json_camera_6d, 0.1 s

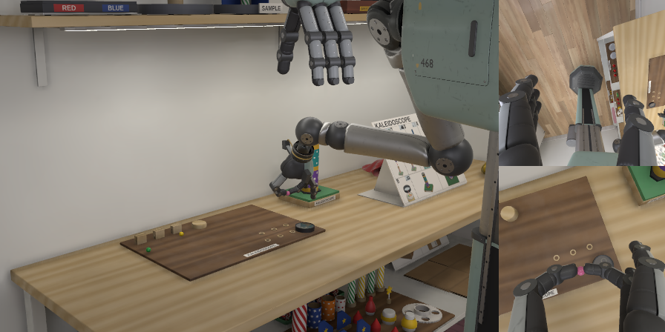R 108 80 1731, -22 73 65, 88 -14 45, 7, tips 0 -15 128, 23 78 145, 0 10 130, -23 78 145. L 82 -140 866, 0 97 25, -39 -23 89, 126, tips 0 76 145, 23 -74 147, 0 -74 147, -23 -74 147. Base. Camera 634, 0 -97 -25
{"right": {"position": [0.108, 0.080, 1.731], "rotation": [-0.421, -0.668, 0.613, 0.881, -0.141, 0.452], "gripper": 0.007, "thumb": [0.000, -0.015, 0.128], "index": [0.023, 0.078, 0.145], "middle": [0.000, 0.010, 0.130], "ring": [-0.023, 0.078, 0.145]}, "left": {"position": [0.082, -0.140, 0.866], "rotation": [-0.920, 0.099, -0.380, -0.393, -0.231, 0.890], "gripper": 0.126, "thumb": [0.000, 0.076, 0.145], "index": [0.023, -0.074, 0.147], "middle": [0.000, -0.074, 0.147], "ring": [-0.023, -0.074, 0.147]}, "base": [0.000, 0.000, 0.000]}

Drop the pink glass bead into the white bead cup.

{"right": {"position": [0.133, 0.046, 1.780], "rotation": [-0.385, -0.694, 0.608, 0.897, -0.128, 0.423], "gripper": 0.000, "thumb": [0.000, -0.012, 0.127], "index": [0.023, 0.078, 0.145], "middle": [0.000, 0.005, 0.128], "ring": [-0.023, 0.078, 0.145]}, "left": {"position": [0.082, -0.140, 0.866], "rotation": [-0.920, 0.099, -0.379, -0.392, -0.230, 0.891], "gripper": 0.126, "thumb": [0.000, 0.076, 0.145], "index": [0.023, -0.074, 0.147], "middle": [0.000, -0.074, 0.147], "ring": [-0.023, -0.074, 0.147]}, "base": [0.000, 0.000, 0.000]}
